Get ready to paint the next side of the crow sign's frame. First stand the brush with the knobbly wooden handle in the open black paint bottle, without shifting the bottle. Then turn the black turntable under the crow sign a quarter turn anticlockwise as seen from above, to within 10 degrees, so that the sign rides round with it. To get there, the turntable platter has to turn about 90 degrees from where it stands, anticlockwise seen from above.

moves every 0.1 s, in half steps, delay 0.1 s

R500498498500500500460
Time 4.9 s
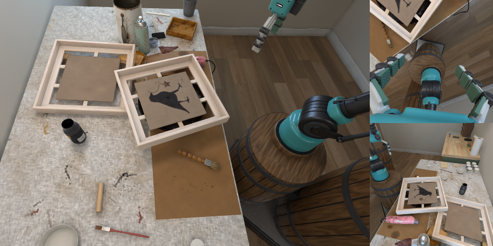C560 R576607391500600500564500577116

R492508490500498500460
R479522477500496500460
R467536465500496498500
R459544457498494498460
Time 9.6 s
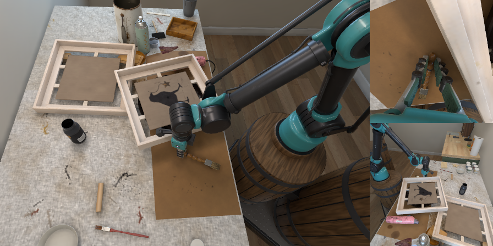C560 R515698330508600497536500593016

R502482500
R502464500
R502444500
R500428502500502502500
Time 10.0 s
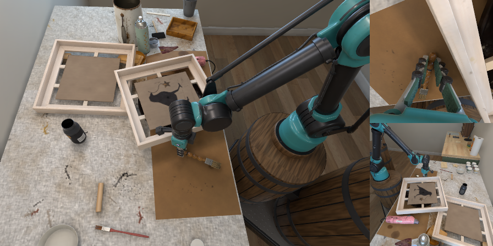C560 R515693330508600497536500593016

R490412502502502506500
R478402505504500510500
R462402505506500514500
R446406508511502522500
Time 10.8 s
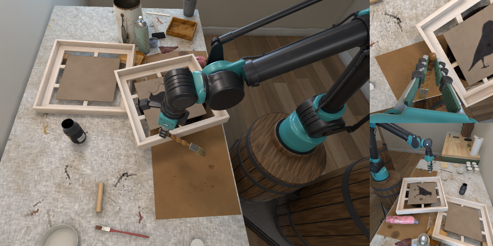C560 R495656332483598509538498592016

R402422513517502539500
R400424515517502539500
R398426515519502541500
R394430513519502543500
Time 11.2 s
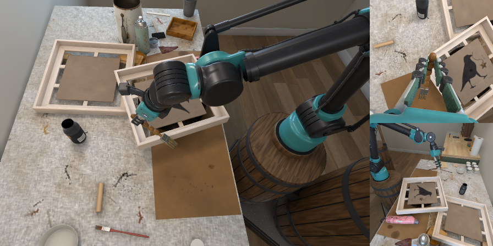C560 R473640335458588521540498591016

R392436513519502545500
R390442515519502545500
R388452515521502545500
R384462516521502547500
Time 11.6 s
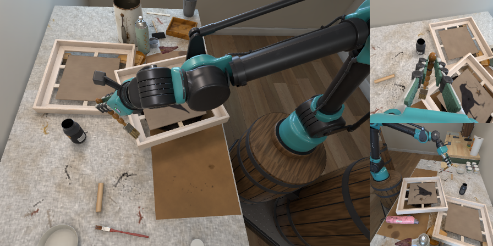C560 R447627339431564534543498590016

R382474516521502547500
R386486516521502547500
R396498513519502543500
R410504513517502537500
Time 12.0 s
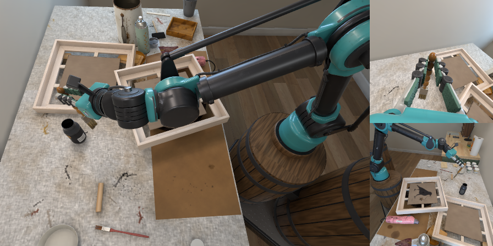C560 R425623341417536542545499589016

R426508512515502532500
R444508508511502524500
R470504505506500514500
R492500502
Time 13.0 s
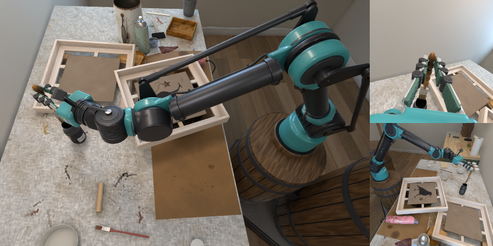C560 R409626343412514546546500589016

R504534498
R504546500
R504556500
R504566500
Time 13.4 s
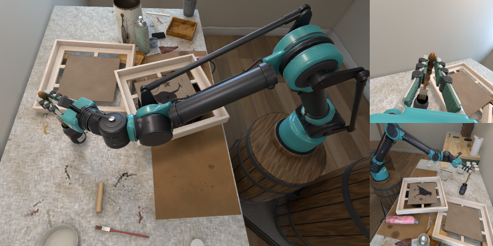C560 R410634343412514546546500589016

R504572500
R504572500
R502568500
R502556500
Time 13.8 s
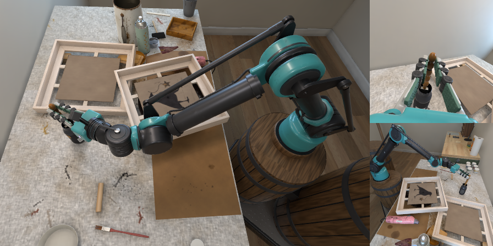C560 R410650343412513546546500589016

R504540500
R504526500
R502514500
R502504502
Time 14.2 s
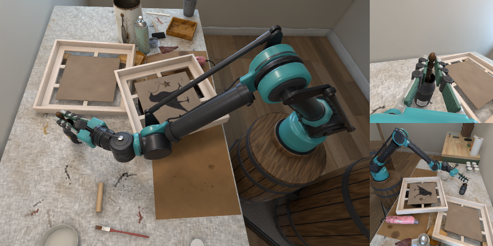C560 R410661342412514546546500589016

R502502502500500500540
R502502500500500500540
R500502500500500498540
R500502502500500498540
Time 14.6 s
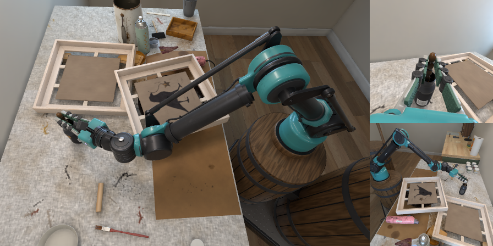C560 R410661342412513546546500589016

R502498502500500500540
R504494502498500500532
hold
hold
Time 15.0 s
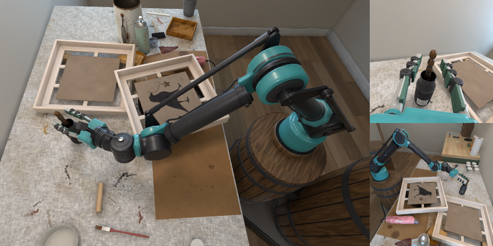C560 R410662342412514546546500589055

hold
hold
R510482496
R518468491
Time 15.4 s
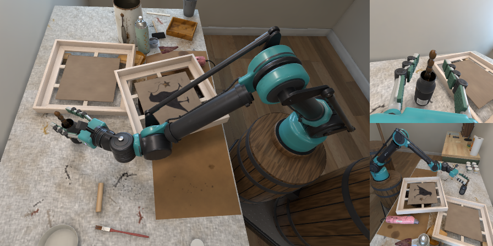C560 R410662343412514546546500589060

R526460489500500498500
R532458489498500492500
R544460487492500484500
R554464484487500476500
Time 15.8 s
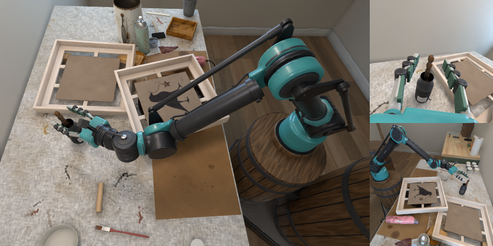C560 R415655340413517546546499589060

R560474484485498466500
R564486486481498459500
R570496488477498455500
R574500486474498451500
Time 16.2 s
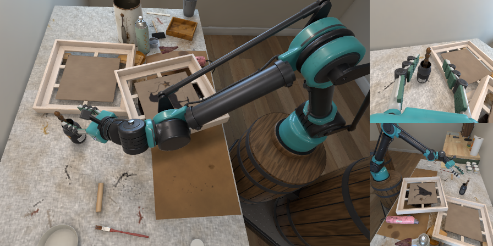C560 R427650337419542542545499589060

R574500486474498449500
R574500486474496447500
R576502486474496447500
R578508488474498449500
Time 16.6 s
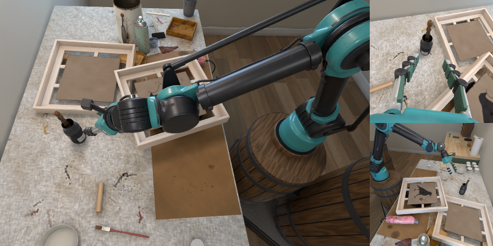C560 R443651334441575529543498590060

R580520486474498449500
R582532485474498449500
R580540488479498455500
R576544488481498461500
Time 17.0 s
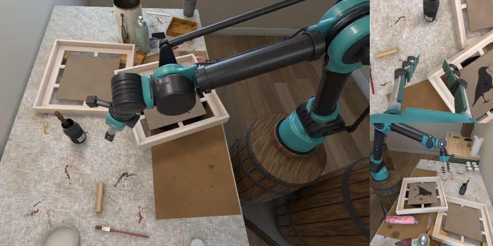C560 R460655330473596512541499591060

R564544490485500466500
R550538494489500472500
R528522497494500484500
hold
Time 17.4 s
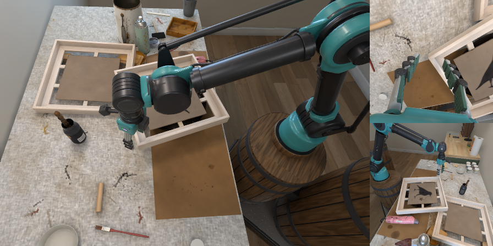C560 R474665328497600501539500592060

hold
R502498502
hold
hold
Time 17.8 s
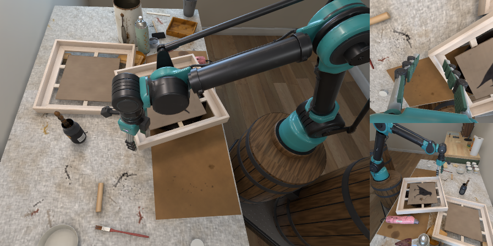C560 R475666328500600500539500592060

R502510502
R502522504
R502532504
R502536504500500500475
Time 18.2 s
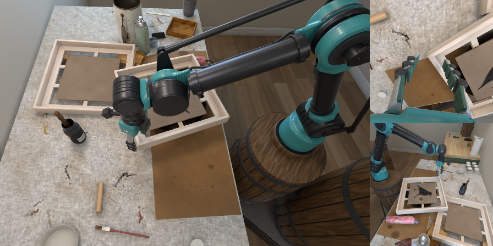C560 R475668328500600500540500592060

R502532502
R502524500
R500516496
R498508492
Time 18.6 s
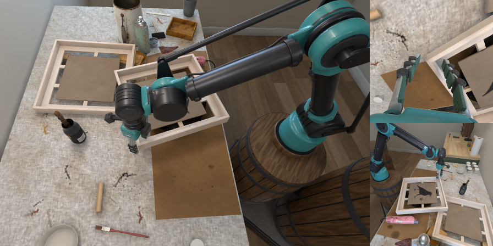C560 R475676328500600500540500592051

R500500488
R506496486500496500500
R519496483500490500500
R535496481500484500500
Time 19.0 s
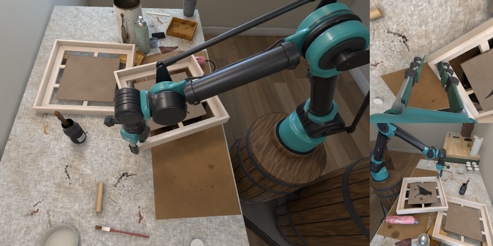C560 R475677326500600500538500593035

R555496480498476500500
R571496480498470500500
R583496481500466500500
R588496485500464500500
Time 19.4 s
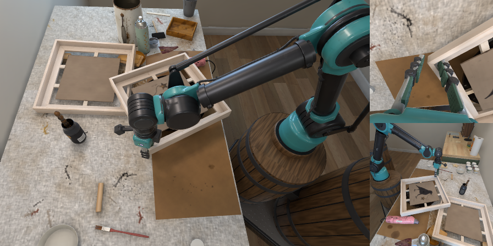C560 R485677322500600500522500597035

R588496491500462500500
R588496495500462500500
R588496499500464498500
R588496505500464498500
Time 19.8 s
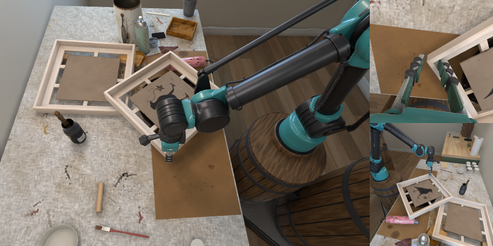C560 R504677320499600500494500600035

R586498513500462498500
R587498519500462498500
R585498523500464500500
R583496529500464500500
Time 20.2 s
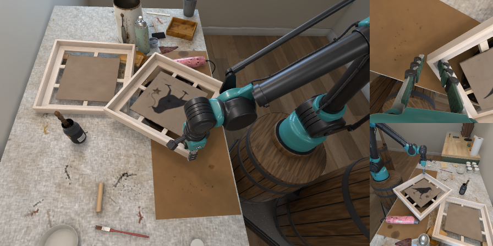C560 R522677322500600500467500594035

R579496536500464498500
R577498540500464498500
R573498546500464500500
R572498552500464500500
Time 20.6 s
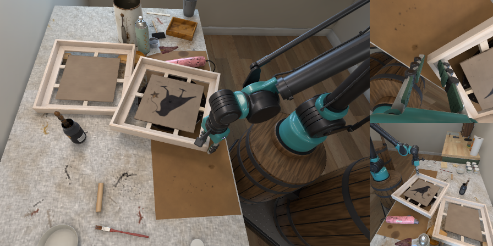C560 R540677330500600500442500582035

R568498556502464498500
R562498560502462498500
R558498562502464500500
R552498562502466500500
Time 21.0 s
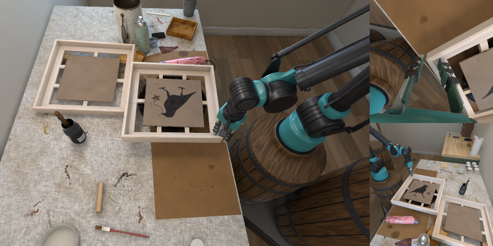C560 R554677342500600499422500562035

R542498557502470500500
R529496547502476500500
R515494534502484500500
R501492522502492500500
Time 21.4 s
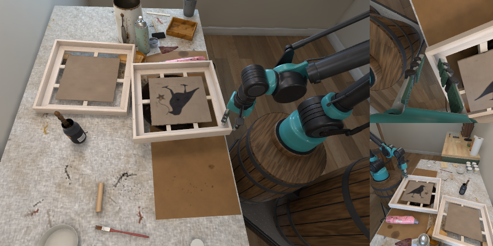C560 R563677354500600499410500543035

R490492512
R488492506
R492494504
hold
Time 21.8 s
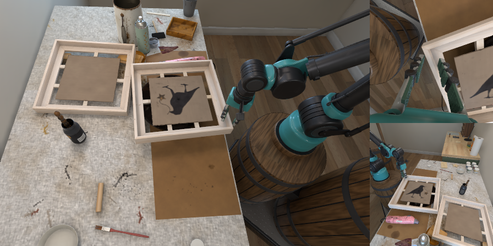C560 R562676358500600500408500540035

hold
hold
hold
R500498498
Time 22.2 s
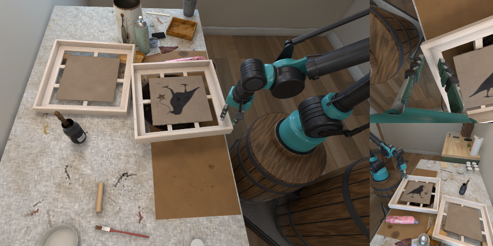C560 R562676358500600500408500540035

hold
R500498498
hold
hold
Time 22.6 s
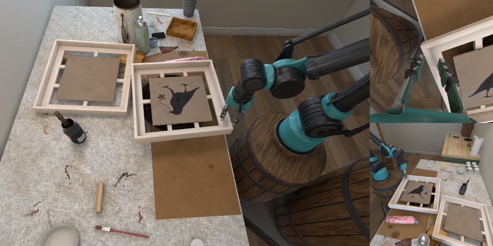C560 R561676358500600500408500540035

R509504470
R518510443
R526508449500498500500
R531502469
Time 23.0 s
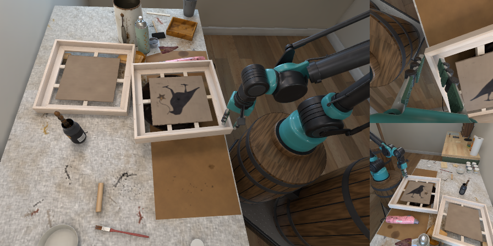C560 R563677352500600500408500540035

R531498479
R529498483
R518498489
R508498500
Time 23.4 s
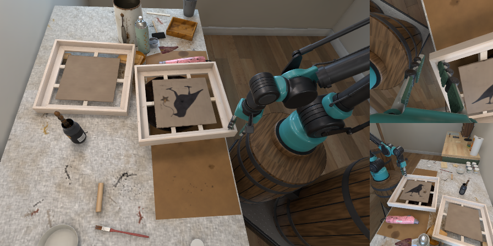C560 R569677346499600500408499540035

R511498522500490498500
R521498545500480500500
R528498561500476500500
R528498567500474500500
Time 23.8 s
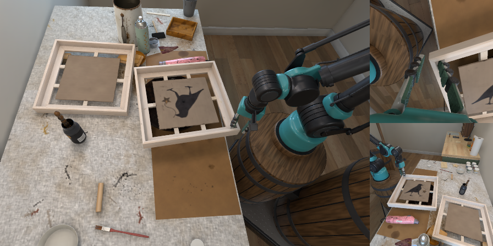C560 R572677351500600500405500533035

R524498565500474500500
R522498559502476500500
R513498536504484500500
R504498512
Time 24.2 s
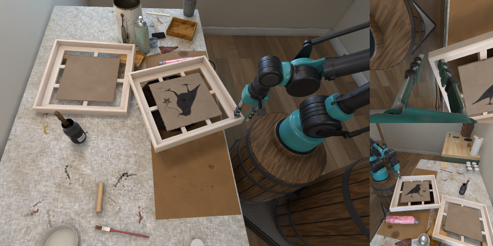C560 R578677365500600499401500514035

hold
hold
R483498533500484500500
R468498569500470500500
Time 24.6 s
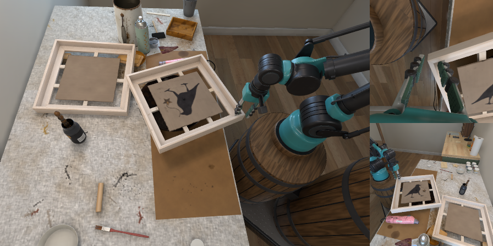C560 R578677366500600500401500512035

R457498591500464500500
R453498600502462500500
R451500606502462500500
R453498602502462500500
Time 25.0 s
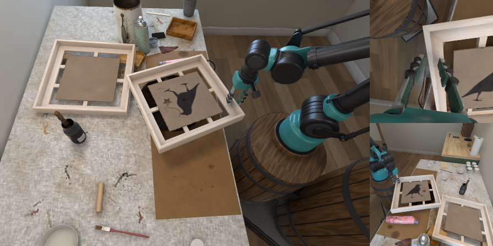C560 R569677384500600499401500487035

R462498579502462500500
R474498551504464500500
R479498523504478500500
R476498503
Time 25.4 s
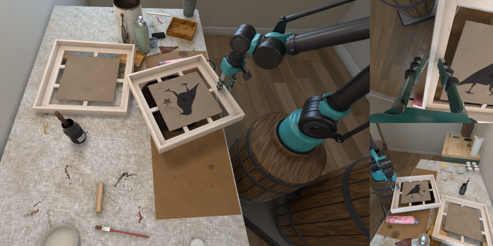C560 R561677401500600499408500460035

R470496491
R466496489
R460496487
R456498487
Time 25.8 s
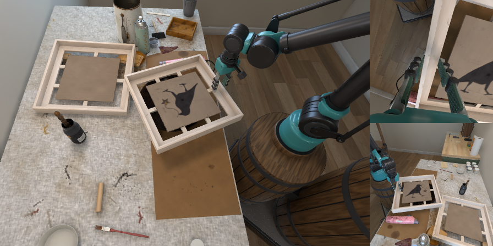C560 R555677401501600500410501457036

R460500489
R468500489
R482498493
hold
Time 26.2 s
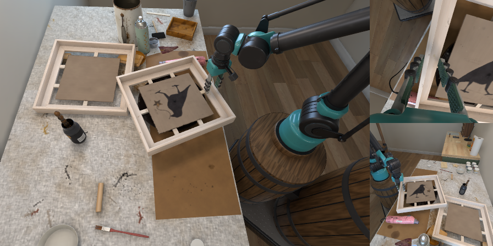C560 R547677398501600500410501457036

hold
hold
R504494500500500502525
R506486502
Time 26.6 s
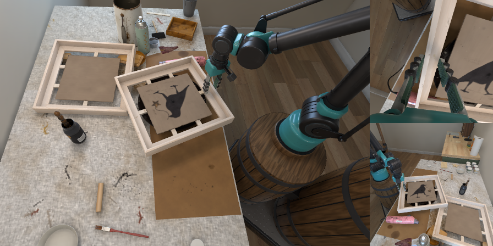C560 R546677398500600500410500457035

R508470502
R508456502
R508440500
R508426502
